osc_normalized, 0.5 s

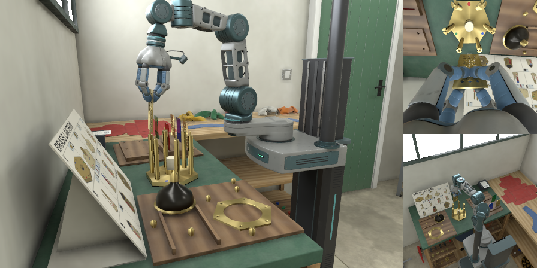R 576 75 291, 14 2 -99, 63 77 11, 2, tips 0 -11 156, 11 0 156, 0 11 156, -11 0 156. Base. Camera 693 1013 394, -28 -93 -24, -96 30 -1

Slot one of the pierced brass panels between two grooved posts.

[-0.004, -0.013, -0.101, 0.017, 0.096, 0.000, 1.00, 0.000, 0.000, 0.000, 0.000, 0.000, 0.000, 0.000, 0.000, 0.000, 0.000, 0.000, 0.000, 0.000, 0.000, 0.000]
